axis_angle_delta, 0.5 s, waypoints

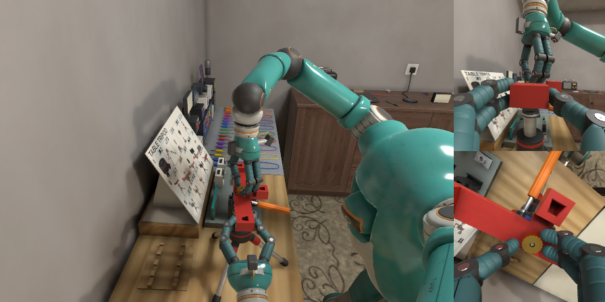R 458 -2 297, 2 2 -100, -59 81 0, 26, tips 0 -21 145, 12 21 146, -12 24 146. L 447 127 278, 13 -94 33, -99 -14 -2, 35, tips 0 27 145, 12 -26 146, -12 -25 146. Base. Camera 453 655 747, 6 -88 -47, -100 -8 1

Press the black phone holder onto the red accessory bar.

right position: 0.7 -6.2 5.4; rotation: -0.03 0.07 1.00 7.7; gripper: 2.7; thumb: 0.0 -0.2 0.0; middle: 0.0 -0.2 0.0
left position: 0.0 0.1 0.0; rotation: 0.10 0.02 1.00 0.1; gripper: 2.1; thumb: 0.0 -3.4 -1.4; index: 0.0 2.9 -1.2; middle: 0.0 2.9 -1.3
base: 0.0 0.0 0.0
